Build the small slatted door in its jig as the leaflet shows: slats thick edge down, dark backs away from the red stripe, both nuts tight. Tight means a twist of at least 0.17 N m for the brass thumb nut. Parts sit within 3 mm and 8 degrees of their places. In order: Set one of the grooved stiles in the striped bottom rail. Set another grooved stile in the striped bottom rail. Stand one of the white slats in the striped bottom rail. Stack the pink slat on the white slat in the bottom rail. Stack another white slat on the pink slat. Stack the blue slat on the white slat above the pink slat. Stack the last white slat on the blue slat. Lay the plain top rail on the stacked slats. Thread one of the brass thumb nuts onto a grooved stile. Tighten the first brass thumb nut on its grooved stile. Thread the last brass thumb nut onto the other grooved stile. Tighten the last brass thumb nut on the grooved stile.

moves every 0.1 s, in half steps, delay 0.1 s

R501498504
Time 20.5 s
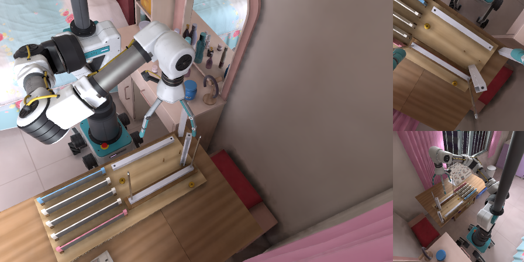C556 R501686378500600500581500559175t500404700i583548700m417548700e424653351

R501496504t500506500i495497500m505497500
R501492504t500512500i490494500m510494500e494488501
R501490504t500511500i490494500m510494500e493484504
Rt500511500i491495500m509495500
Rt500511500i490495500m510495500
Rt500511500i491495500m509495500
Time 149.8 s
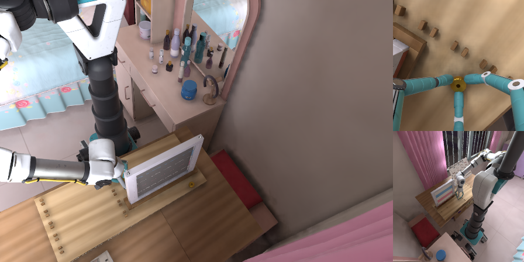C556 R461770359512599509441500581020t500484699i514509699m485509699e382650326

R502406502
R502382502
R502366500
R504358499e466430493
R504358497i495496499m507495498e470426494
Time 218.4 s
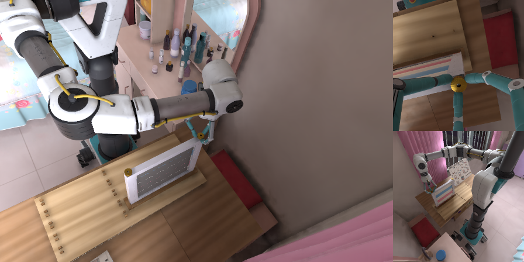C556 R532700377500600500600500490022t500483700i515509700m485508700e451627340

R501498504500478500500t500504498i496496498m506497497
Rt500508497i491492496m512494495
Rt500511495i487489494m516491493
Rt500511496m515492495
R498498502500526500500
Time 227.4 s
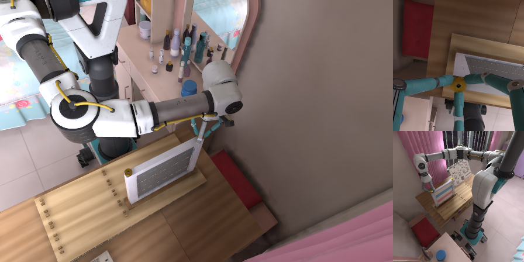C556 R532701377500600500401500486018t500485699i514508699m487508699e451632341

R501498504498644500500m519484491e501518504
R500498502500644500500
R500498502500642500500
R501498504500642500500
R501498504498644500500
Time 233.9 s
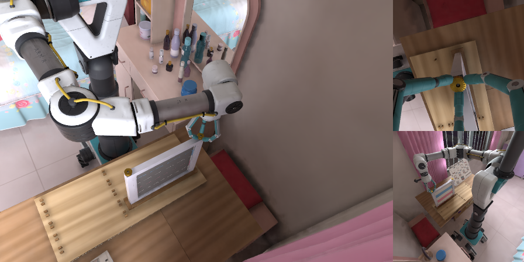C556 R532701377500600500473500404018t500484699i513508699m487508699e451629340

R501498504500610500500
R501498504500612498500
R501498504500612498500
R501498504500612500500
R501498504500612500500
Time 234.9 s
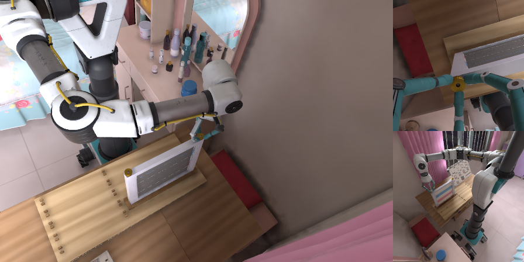C556 R532701377500600500404500529018t500484699i514507699m488508699e451633341

R501498504500612500500
R501498504500612500500
R500498502500612500500i479489491m516482491
R500498502498612500500e499522504
R500498502498612500500
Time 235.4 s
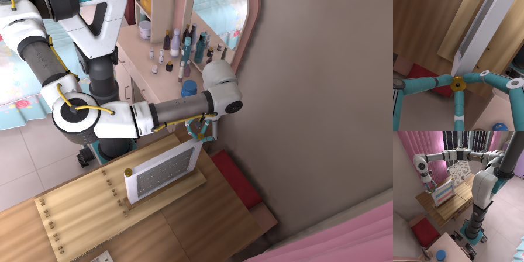C556 R532701377500600500454500589018t500484699i514506699m488508699e451635341

R500498502498600500500i478490491m515481492
R498498502500576500500i477491491m513479492
R498498502500500500500
Ri476493491m511477492
hold
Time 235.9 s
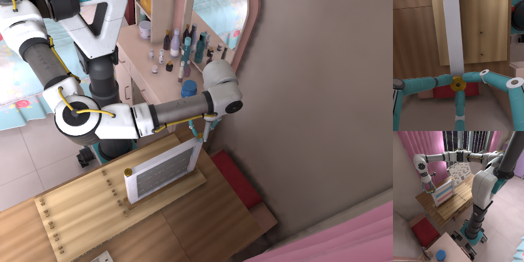C556 R532701377500600500498500600018t500484699i515505699m489509699e451638342

hold
hold
R500498502500502500500
R502498502500512500500
R502496502500522500500
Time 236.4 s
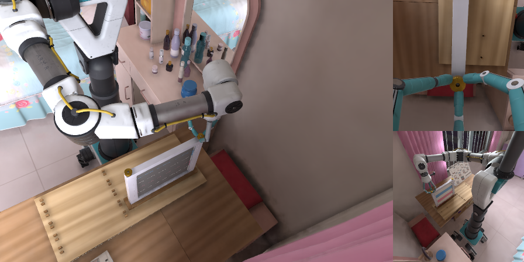C556 R532701377500600500491500600018t500484699i514506699m488508699e451637342

R502496502498522500500
Rt501518494i477493491m512477491
hold
R498496502500502500500t501517494i475493491m514483492
R501496506t501514495i476488490m509506500
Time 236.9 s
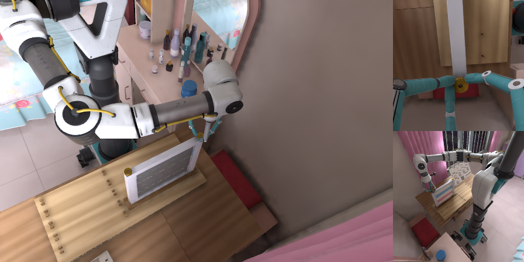C556 R532701376499600499501501600016t500488698i515509699m491489694e451637342

Rt501511496i476486489m516507497
R504496507
R503492505t501510497i477486490
R503488505
R503486505
R504482507t500512496i477485490m514506497
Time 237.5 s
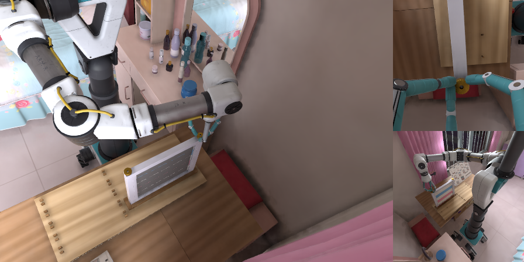C556 R531700376499600500501500600014t500489697i514511699m492491694e451637342

R503500505t500512495m515505496
hold
hold
R504502507
hold
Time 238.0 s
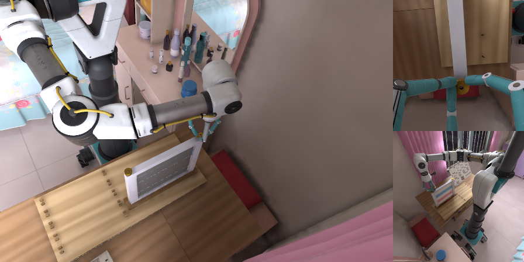C556 R531700375500600499501501600012t500490697i513511699m492492694e451637342

hold
R503498504500500500500
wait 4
R501498504500500500500t500510496
hold
Ri479484490
Rm515504496
R501498504
Rm514505496
Rt500508496
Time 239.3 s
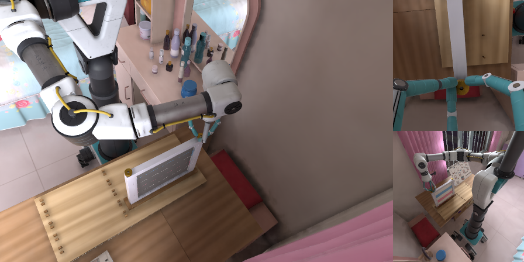C556 R531700375499600499502501600011t500492696i512511699m491492694e450637341

Rt500508497
hold
Rt500503499i490492496m506503499
Rt500498500i501500500m498502500
Rt500497500i501500500
Rt500497500i502500500m497503501
Rt500497500i501501500m497503501
Rt500497500i502501500m497503501
Rt500493502i505502500m490512504
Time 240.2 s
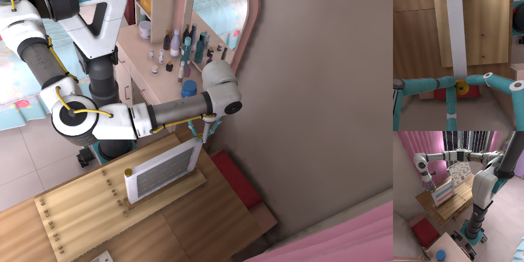C556 R531700375499600499502501600017t500488696i514513699m489493694e450637341

Rt500491503i505500500m487515505
Rt500492502i504499500m488516505
Rt500495501m496511503
Rt500498501i501499500m502504501
Rm504499500
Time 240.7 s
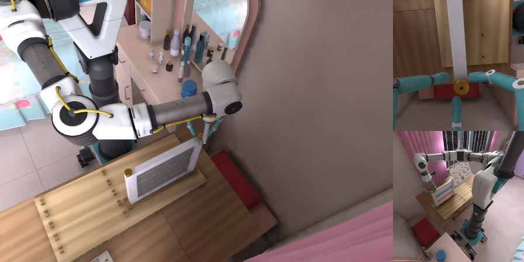C556 R531700375499600499502501600037t500477699i520513699m475513700e450637341

hold
Rm502499499
hold
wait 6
R504500507502470500500
R505502513502440500500
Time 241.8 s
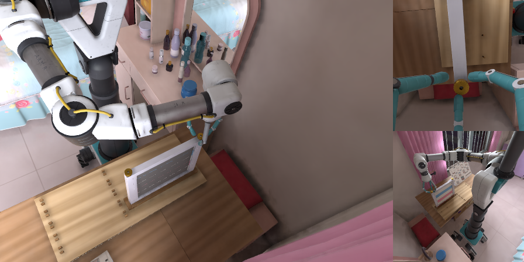C556 R531700375499600499502501600035t500476699i520512699m479512699e450637341

R505502515502418500500
R505500513500412500500
R504498509500410500500
R502498508500410500500
R501498506500410498500
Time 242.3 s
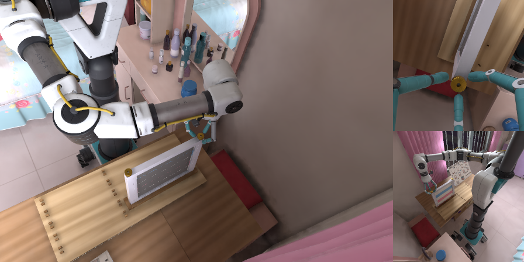C556 R532700377500600500452500588035t500476699i520512699m479512699e451635341

R501498506500410498500
R501498506500410498500
R501498506500410500500
R501500506500410500500
R501500506500414500500
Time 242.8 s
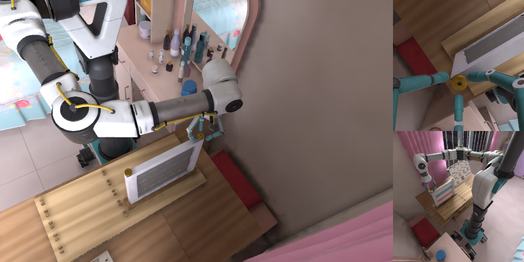C556 R532700377501600500409500541035t500476699i520512699m479512699e451633341

R501500506500438500500
hold
hold
hold
hold
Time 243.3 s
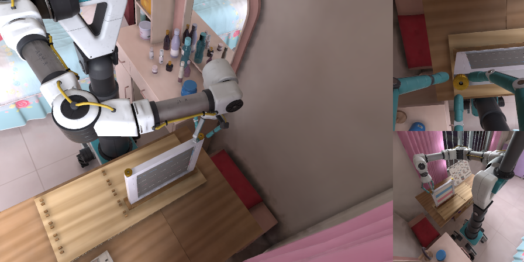C556 R532701378500600500400500502035t500476699i520512699m479512699e451632341

hold
Rt500505500i496497500m504498500
hold
Rt500505500i496497500m504498500
Rt500505500i501500500m503498500
Rt500505500m503498500
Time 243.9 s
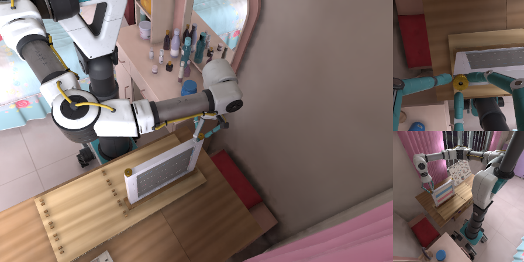C556 R532700378500600500400500502026t500482699i518511700m484510699e451632341

Rt500505500m503498500
Rt500505500m503498500
Rt500500499m503498501
Rt500499500m503498501
Rm504497500
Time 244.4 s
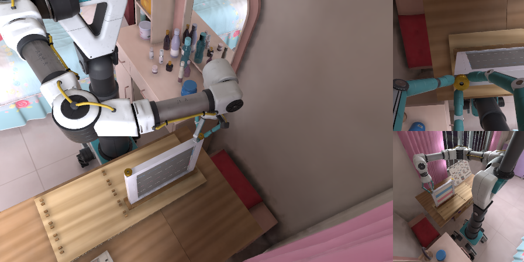C556 R532700378500600500400500502021t500486699i520511700m488507700e451632341

Rm502499499
Rt500506498i492496498m507496497
Rt500509497i488494496m511494495
Rt500510496i486493495m513493494
Rt500511496i485491495m515492494
Rt500511496i484491494m516492493
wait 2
R497496496500516500500m516492494
R496494493500532500500
R496494493500546500500t500512496i483491494m517491493
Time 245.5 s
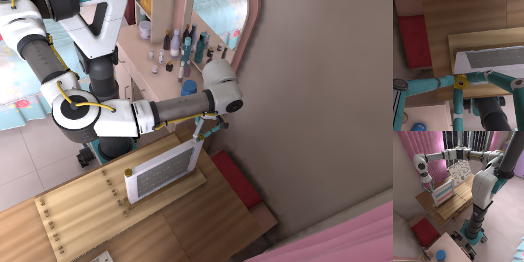C556 R532701378500600501400500506017t500487699i519509699m490505699e451632341

R495496495500550500500t500514495i480491493m519490492
R496496499500552500500t500516494i476491492m520488491
R496498499500552500500t500517494i474492491m520487491
R496498499498554502500i472494491m518486491
R496500499498552502500i471496491m517484491
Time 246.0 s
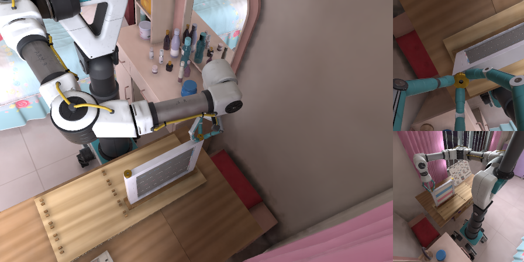C556 R532700377501600501408501540017t500487699i522505699m494507699e450633340

R496500499498538502500i469499491m515483491
Ri468500490m515481491
R495500497
R495500497500504500500i467501490m514480491
hold
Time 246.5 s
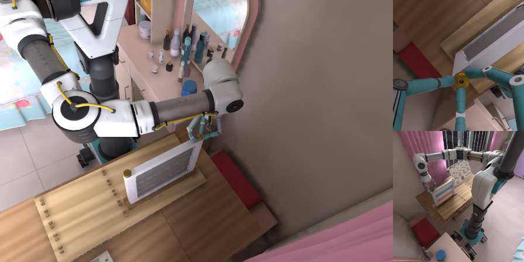C556 R533700377500600500418500557017t500488699i522505699m494508699e451633341

Rt501515494i466502490m514478490
R493500497500488500500
R495500497500462500500
R496500499500446500500
R496500499498448500500
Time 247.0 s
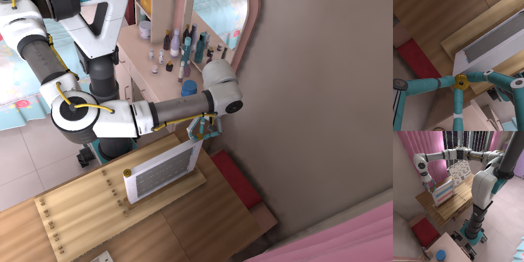C556 R532700377501600501411500546016t500488698i518511699m490504699e450633340

R496498499498462500500t500508498i486497496m511492496
Rt500501500i503498500m502503500
R496498499500490500500t500499500i504498500m502504500
Rt500499499i504499500m501503499
Rt500499499i503501500m501503499
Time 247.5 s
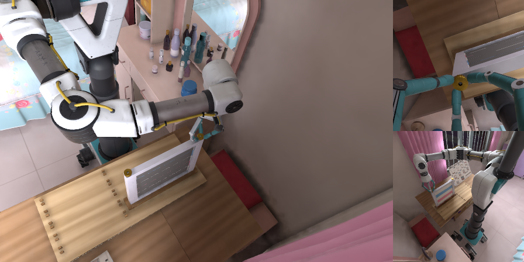C556 R532700377500600501403500526021t500485699i519511699m486504700e450632340

Rt500499499i503502500m501502499
R498498500t500493500i505503500m493507499
Rt500491501i503502500m492508500
Rt500494501i500500501
Ri497498500m499501500
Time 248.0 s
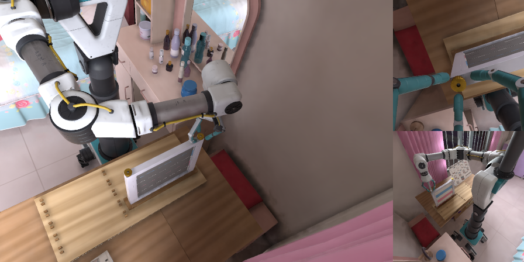C556 R532700376500600501403500526038t500476699i524514699m479512699e450632340

R501488504t500493500i504502500m495503500
R501472504t500488500i510506499m490505500
R498450509t500487500i512507500m488506500e502486500
R491428518t500492500m492504500e504474499
R479420535
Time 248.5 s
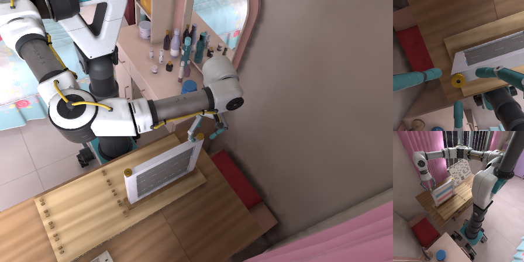C556 R532695377501600501403500526063t500462699i533519699m467519699e450631340

R465424558
R452434577e502458498
R443446591e504450501
R446456585498500502500e502456500
R454466573
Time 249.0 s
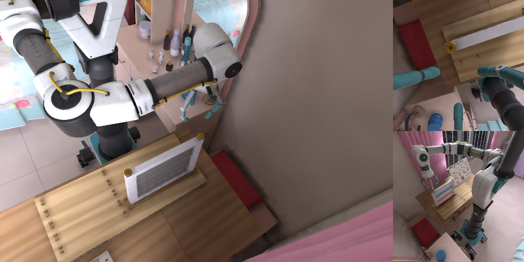C556 R523681390501600500403501526067t500460699i535520700m465520699e451623340

R469478549
hold
hold
hold
hold
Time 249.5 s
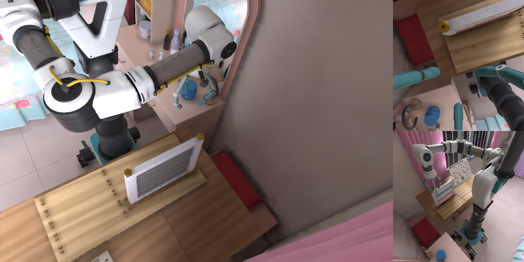C556 R518678397500600500403500526067t500460699i535520700m465520699e452619340

hold
hold
R499498504
hold
hold
